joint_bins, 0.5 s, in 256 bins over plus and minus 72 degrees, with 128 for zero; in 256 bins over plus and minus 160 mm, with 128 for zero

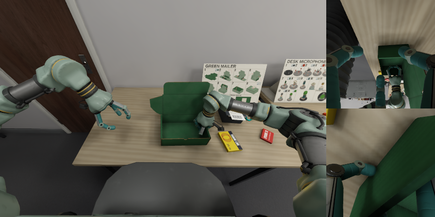R joints 74 44 -88 103 -135 101 111, 481 -225 810, 0 0 -100, -13 99 0, 11, tips 0 -17 133, 10 8 131, -8 7 131. L joints 82 59 -67 120 -104 102 57, 406 194 1004, -3 -42 -91, 89 39 -22, 70, tips 0 43 145, 37 -21 146, -37 -22 145. Torso joints 339. Base. Head 1 45. Camera 107 1 1375, 70 1 -71, 1 -100 0

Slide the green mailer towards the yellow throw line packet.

128 127 128 129 128 128 129 65 128 119 128 138 133 129 118 133 129 128 128 128 128 128 128 128 126 128 128 128 128 128 128 128 128 128 128 128 128 128 128 128
